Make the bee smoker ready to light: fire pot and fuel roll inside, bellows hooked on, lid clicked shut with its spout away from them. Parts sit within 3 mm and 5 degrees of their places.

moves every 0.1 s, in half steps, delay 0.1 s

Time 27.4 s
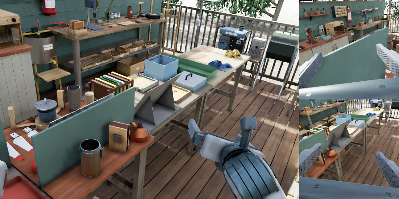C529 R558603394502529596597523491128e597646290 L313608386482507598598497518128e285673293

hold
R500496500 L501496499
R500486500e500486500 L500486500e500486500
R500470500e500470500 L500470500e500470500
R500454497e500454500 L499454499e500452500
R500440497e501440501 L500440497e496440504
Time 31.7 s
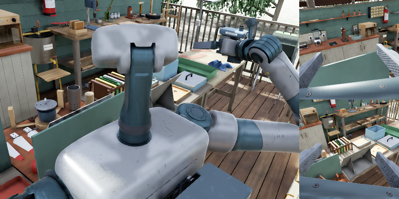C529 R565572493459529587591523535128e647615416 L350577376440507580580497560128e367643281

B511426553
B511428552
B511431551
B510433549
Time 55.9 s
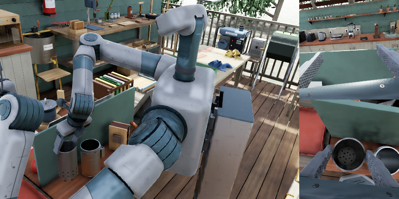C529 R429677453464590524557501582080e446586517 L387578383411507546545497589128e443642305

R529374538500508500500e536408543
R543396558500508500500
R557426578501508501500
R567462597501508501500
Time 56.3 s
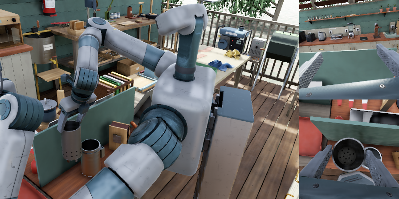C529 R435652460465590526561501579080e452571524 L386578383411507546545497589128e444642305

R569488598500508500500
R557508581
R541516555501506499500e524506547
R522516528
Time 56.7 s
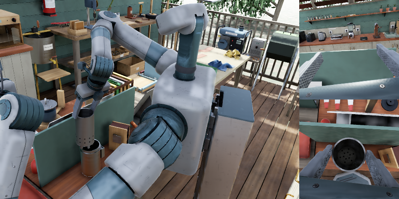C529 R445648476465590527564502577080e460568539 L387578383411507546546497589128e444642305

hold
hold
hold
hold
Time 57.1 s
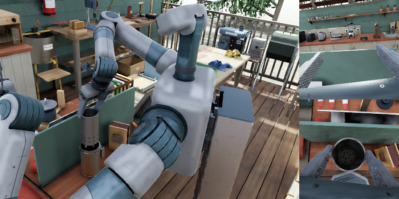C529 R448650479467590528566501576080e462568542 L386578383411507545545497589128e444642305

R504514501
R504528499
R504540499
R503540500
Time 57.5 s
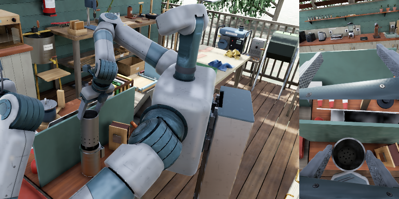C529 R448653479467590528566501575080e461570541 L387578383411507545545497589128e444642305

R504544501
R504554501
R504574501e480556494
R503594500e476574490
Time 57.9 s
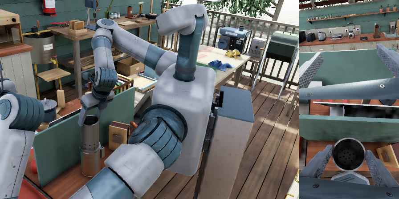C529 R448660479467590528566501575080e458576541 L387578383411507545545497589128e444642305

R503608500e477586491
R503610500e480592491
R503598500e486580494
R503580500e490564493
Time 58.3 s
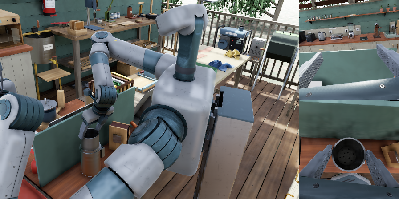C529 R448680479467590528566501575080e454591539 L386578383411507545545497589128e444642305

R503558500
R503540500
R503522500
hold
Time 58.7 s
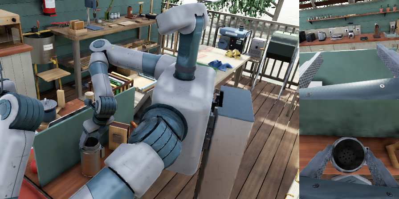C529 R448690479467590528566501575080e453600538 L387578383411507545545497589128e444642305

hold
hold
R503500500500500500513
hold
hold
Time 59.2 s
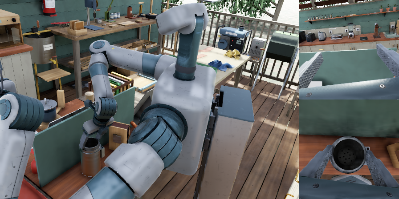C529 R448690479466590528566501576081e453601537 L387578383411507545545497589128e444642305

hold
R501488501
R501466501
R497440508
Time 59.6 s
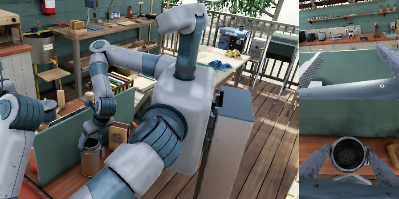C529 R448689479467590528566501576093e453601537 L386578383411507545545497589128e444642305

R491422523500498500500e524428536
R481408541500498500488e542412560
R473398558499498499500e562408574
R467394566499498499500e576410585
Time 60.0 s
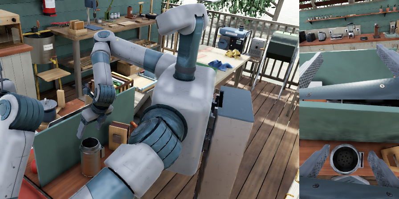C529 R446676483466590528565501576081e456590542 L387578383411507546545497589128e444642305

R464394575e584418585
R460412585500496500500e591440590
R453442600e594472593
R447478614500496500500e594502593
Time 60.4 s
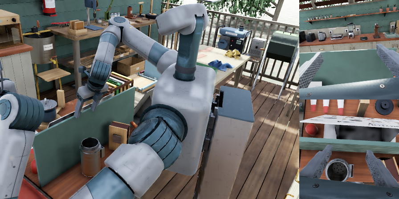C529 R440660494467590527564501577081e470576557 L387578383411507546545497589128e444642305

R447504623e589520584
R448518624500498500500
R452526623500498500500
R457532624500496500500
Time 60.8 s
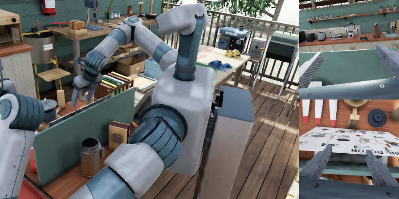C529 R429659517467591526562501578081e486578573 L387578383411507546545497589128e444642305

R461536626e573540554
R467538626501496501500e572532547
R472540626e569528542
R476540627501496501500
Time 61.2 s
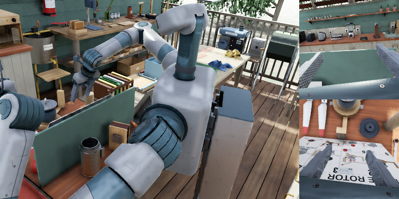C529 R422665539467591525560500580081e499584582 L387578383411507546545497589128e444642305

R481540629
R482540630500498500500
R485538630500498500500e547528522
R486538629e544522519
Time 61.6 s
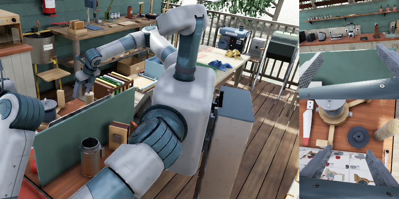C529 R418672561467591524559500581081e510590588 L387578383411507546545497589128e444642305

R491538627501496501500e537518514
R495540629
R496538630500496500500
R501538629
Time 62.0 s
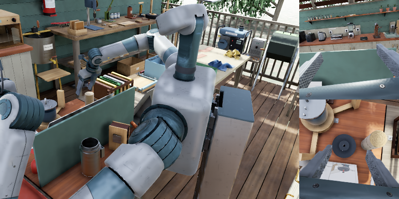C529 R417679584467591523557500582081e517594591 L387578383411507546545497589128e444642305

R501534623
R502530607501498501500
R499522582e500508500
R501514552501498501500
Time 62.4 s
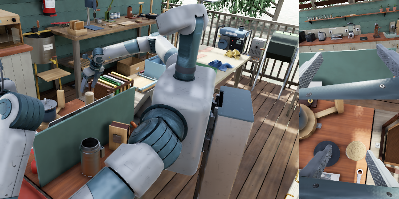C529 R417685605467592522556500583081e520598592 L387578383411507546545497589128e444642305

hold
R501500507
hold
hold
hold
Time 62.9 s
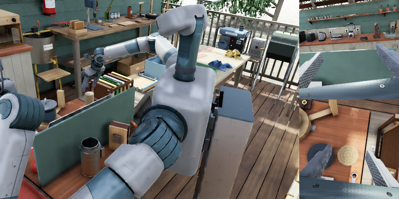C529 R416686610466591522556500583081e520599592 L387578383411507545545497589128e443642305

hold
R501500496
hold
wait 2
R501514499
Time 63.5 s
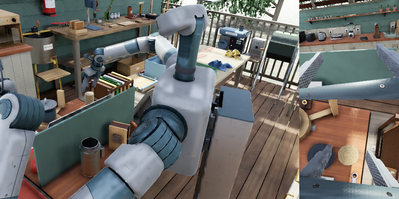C529 R416687609466591523556500583081e520599592 L387578383411507545545497589128e443642305

R501528499
R503538500
R503536500
R503530500
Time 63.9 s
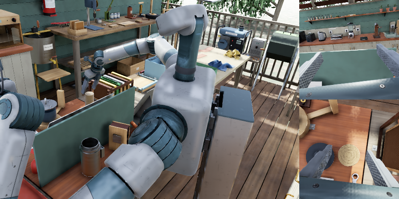C529 R416690609466591522556500583081e519600592 L387578383411507545545497589128e443642305

R503524500
R503516500
R503508500
hold
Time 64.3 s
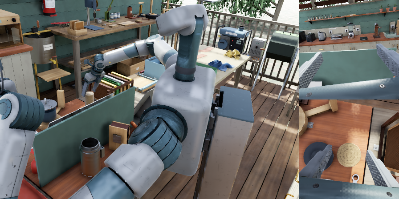C529 R416695609466591522556500583081e518602592 L387578383411507545545497589128e443642305

hold
R501498499500500500468
hold
hold
hold
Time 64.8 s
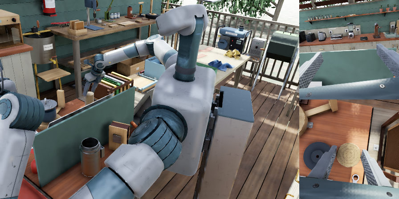C529 R416695609466591522556500583057e518602592 L387578383411507545545497589128e443642305

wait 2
R503476494
R504450484
R510420462
R517406438500502500500
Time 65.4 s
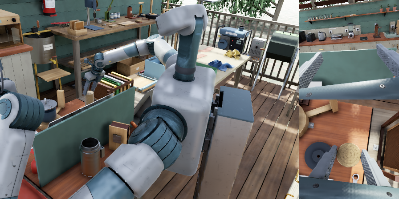C529 R416692609466591523556500583057e519601592 L386578383411507545545497589128e443642305

R522398420e527456504
R523398412
R523398407
R523400407499502499500
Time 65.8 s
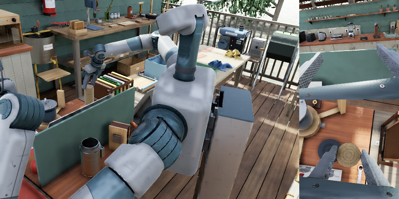C529 R419678599466591523557500582057e524594593 L387578383411507545545497589128e444642305

R523398407
R525398408e496456493
R523398407e494450491
R525400405500502500500
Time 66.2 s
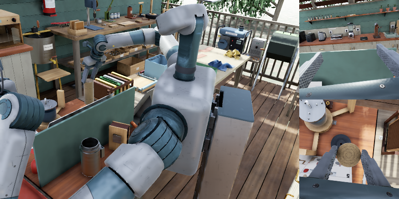C529 R423658581466591523557500582057e526588593 L387578383411507545545497589128e444642305

R525402405
R525402405
R525402405
R525402403499502499500e469436474
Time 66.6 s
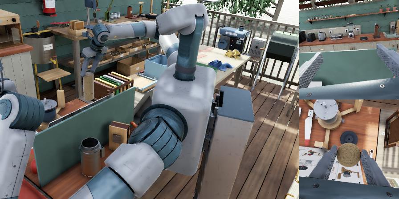C529 R427640565466591524558500581057e524580591 L387578383411507545545497589128e444642305

R526406398
R526412393
R529428384
R531442380e449432454
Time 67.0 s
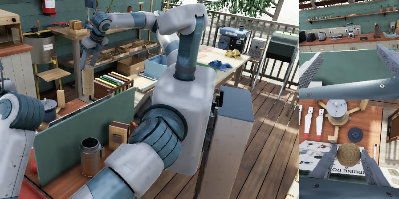C529 R431624548466591524559501581057e519569586 L387578383411507545545497589128e444642305

R532460373499502499500e444432449
R533472369e438432440
R535486364
R535494364
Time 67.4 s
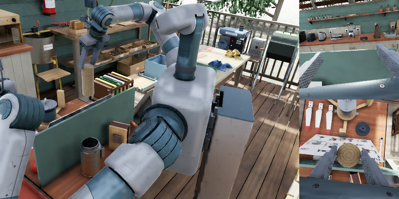C529 R436616527467591524560501580057e510557578 L387578383411507545545497589128e444642305

R533506366500502500500
R532522370e420450413
R531548380e416466415
R528576394e414486419
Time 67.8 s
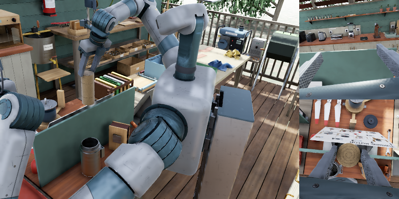C529 R441616504467591525561500580057e496548565 L387578383411507545545497589128e444642305

R523600415499502499500e409512430
R519616431e407532434
R517618444e410544437
R516612448e416550440
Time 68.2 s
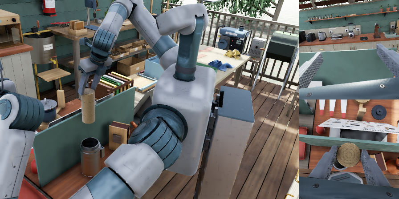C529 R445631487467591526561500579057e481547551 L387578383411507545545497589128e444642305

R514590458e431546450
R512566469e451538461
R509536483e473520479
R506516494
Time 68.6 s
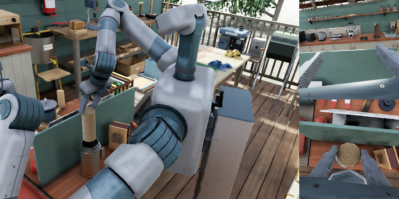C529 R447648480468591525562500579057e468555541 L386578383411507545545497589128e444642305

hold
hold
hold
hold
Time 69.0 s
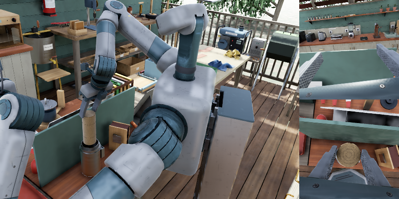C529 R447650479468591525561500579057e466556540 L387578383411507545545497589128e444642305

hold
hold
R503500503
hold
R503500503
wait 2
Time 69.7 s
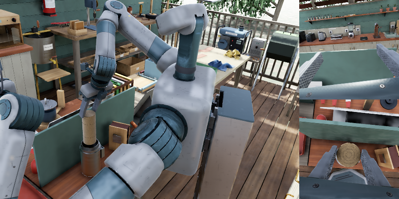C529 R447650479468591525561500579057e466556540 L387578383411507545545497589128e444642305

R506516500
R506536500
R506560500
R503578500
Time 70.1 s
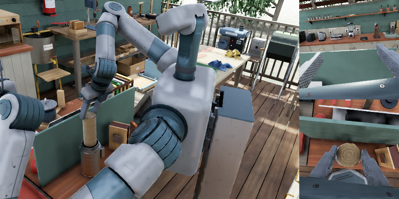C529 R448654479468591525561500579057e465558540 L387578383411507545545497589128e444642305

R503592500e461572486
R504602499e459582484
R504604499e462586484
R504600499e468586487
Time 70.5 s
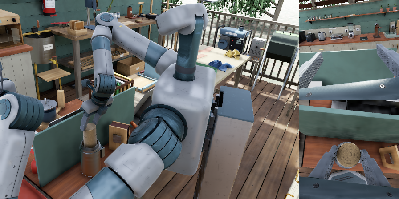C529 R448670479468591525561500579057e459570538 L386578383411507545545497589128e444642305

R503586500e476572490
R503568500e483558494
R503548500e489542497
R503534500e493532499
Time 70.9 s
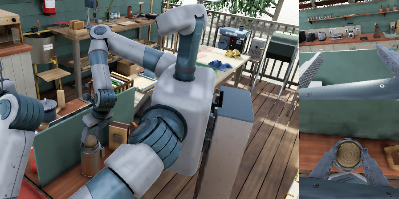C529 R448684479468591525561500579057e454583535 L386578383411507545545497589128e444642305

Re497518500
hold
hold
R503500500
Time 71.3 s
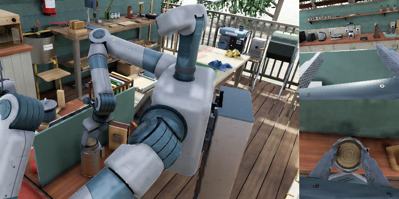C529 R448688479468591525561500579057e453587535 L386578383411507545545497589128e444642305

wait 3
R501500501
hold
hold
R501500501500502500515
hold
hold
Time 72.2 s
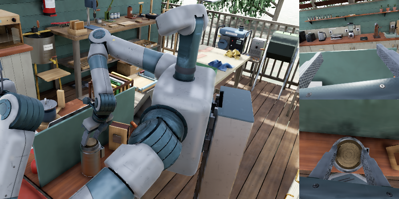C529 R448688479468591525562500579065e453588535 L387578383411507545545497589128e444642305

hold
R501496501
R503480500
R500458500499498501504e511460509
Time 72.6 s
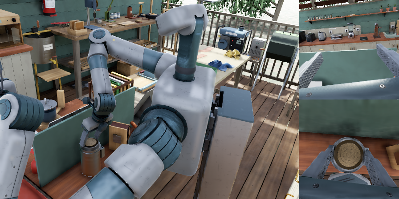C529 R448688479468591525562500578072e453587535 L387578383411507545545497589128e444642305

R492438500499490501500e520438514
R480424503500480500500
R466416505500470500500
R456412507500462500500
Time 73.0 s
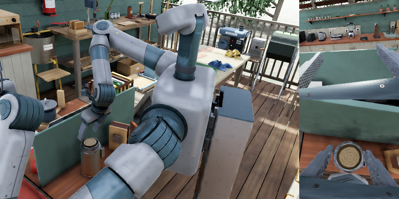C529 R445677479466591523556500583076e456579537 L387578383411507545545497589128e444642305

R449410508500458500500e563424556
R445412510501456501500e565430554
R435422517500458503500e566448558
R428436526500458503500e565472566
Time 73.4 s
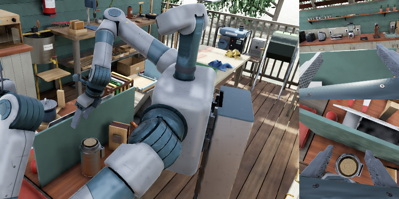C529 R436661480461591514534500594076e466565546 L387578383411507546545497589128e444642305

R426452542499458501500e567490574
R433460558499456501500e573502577
R443464573500456503500
R456464583500456503500
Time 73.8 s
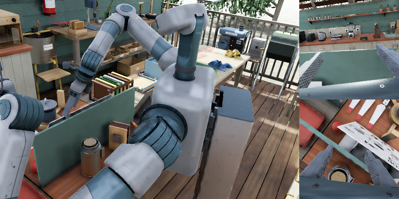C529 R423653488459591503509501600076e477562558 L386578383411507546545497589128e444642305

R470466589500458503500
R480468590501462501500
R490476575501470501500
R493482555501478501500
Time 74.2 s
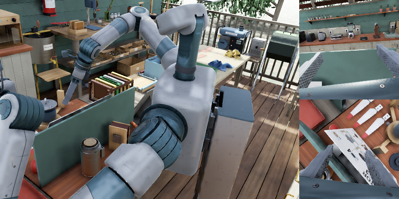C529 R418648501458591494487501599076e493565573 L387578383411507546545497589128e444642305

R497490528e527506519
Re511498506
hold
R503500500500500500500
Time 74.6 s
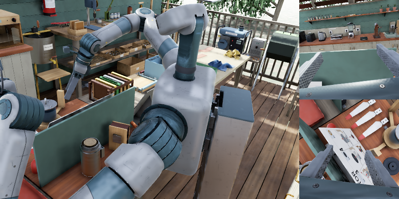C529 R417645508459590490477500597076e499567577 L387578383411507545545497589128e444642305

hold
hold
B500500499
B497503492
B493510479
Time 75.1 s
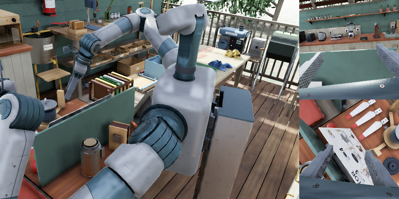C529 R417645508459591490477500597076e500567577 L387578383411507546545497589128e444642305

B488517463
B484523449
B481528439
B479532431
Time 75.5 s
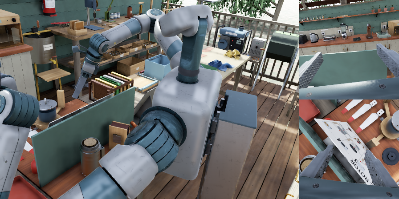C529 R428645514458591494487500599076e517567574 L386578392416507554554497584128e435642308

B478534426
B478534425
B479532429
B481528436
